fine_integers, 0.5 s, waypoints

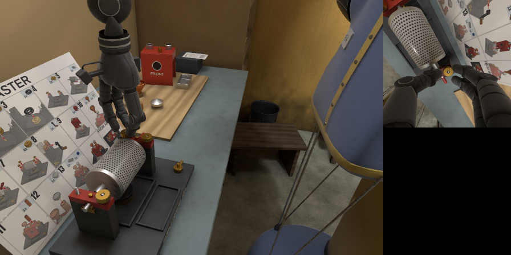R 656 184 956, 1 0 -100, 80 -60 1, 21, tips 0 -22 176, 15 21 178, -15 21 178. Camera 420 673 1293, 13 -83 -55, -98 -18 3
65634,18435,95578,28086,13945,65,2075,0,-2241,17620,1517,2053,17793,-1517,2113,17835

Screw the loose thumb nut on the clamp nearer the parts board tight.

65649,18449,94787,26450,16846,41,2089,0,-2273,17659,1517,2053,17816,-1517,2158,17786
